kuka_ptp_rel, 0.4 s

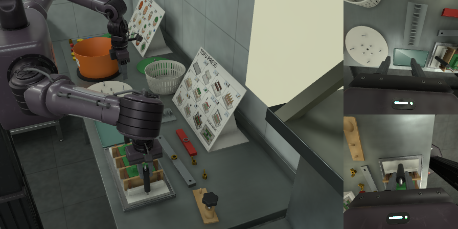R joints 97 50 -126 124 -61 -13 70, 344 -198 126, 0 0 -100, -100 1 0, 21. L joints 118 68 -126 117 -76 4 -44, 410 319 232, 0 0 -100, -1 -100 0, 56. Torso joints 882. Base. Camera 124 -1076 1008, 28 77 -58, 94 -35 -2

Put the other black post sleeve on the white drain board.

R: PTP_REL {A1 -3.64, A2 -0.06, A3 1.16, A4 -2.00, A5 0.78, A6 -1.87, A7 -1.78}
R: GRIP(9.8)
L: PTP_REL {A1 0.57, A2 -0.07, A3 -0.40, A4 0.11, A5 -0.01, A6 0.23, A7 0.10}
SET_torso({t1 -1.4})
